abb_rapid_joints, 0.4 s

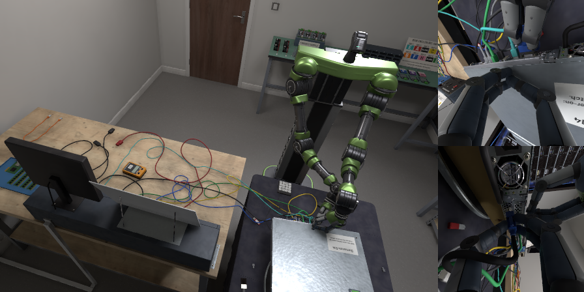R joints -36 28 64 -44 -72 70, 727 11 908, 89 -45 -4, 3 -3 100, 7, tips 0 -11 144, 12 13 147, -12 13 146. L joints -15 57 43 -10 -85 -91, 783 -13 953, 7 -54 -84, 37 80 -48, 0, tips 0 0 141, 12 -6 146, -12 -3 147. Torso joints 580. Base. Camera 1522 -438 2107, -70 -11 -70, -24 97 8
T_ROB_R: MoveAbsJ [-36.4,28.4,64.4,-43.7,-71.8,69.7], vmax, fine, tool0;
T_ROB_R: g_MoveTo 7.3;
T_ROB_R: Set_thumb [0.0,-11.3,143.9];
T_ROB_R: Set_index [11.5,12.6,146.6];
T_ROB_R: Set_middle [-11.5,13.5,146.1];
T_ROB_L: MoveAbsJ [-14.6,57.3,43.2,-9.9,-85.3,-91.0], vmax, fine, tool0;
T_ROB_L: g_MoveTo 0.0;
T_ROB_L: Set_thumb [0.0,0.2,140.5];
T_ROB_L: Set_index [11.5,-6.2,145.8];
T_ROB_L: Set_middle [-11.5,-3.2,146.8];
Set_torso [580.1];
Set_base [0.0,0.0,0.0];

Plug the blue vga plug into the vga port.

T_ROB_R: MoveAbsJ [-36.1,26.3,64.4,-47.8,-66.7,69.7], vmax, fine, tool0;
T_ROB_R: g_MoveTo 0.0;
T_ROB_R: Set_thumb [0.0,16.7,127.1];
T_ROB_R: Set_index [11.5,-11.5,134.7];
T_ROB_R: Set_middle [-11.5,-9.6,135.3];
T_ROB_L: MoveAbsJ [-14.6,57.3,42.9,-9.9,-85.2,-91.0], vmax, fine, tool0;
T_ROB_L: Set_thumb [0.0,6.2,142.5];
T_ROB_L: Set_index [11.5,-7.4,145.9];
T_ROB_L: Set_middle [-11.5,-5.0,147.5];
Set_base [0.0,-0.1,0.0];
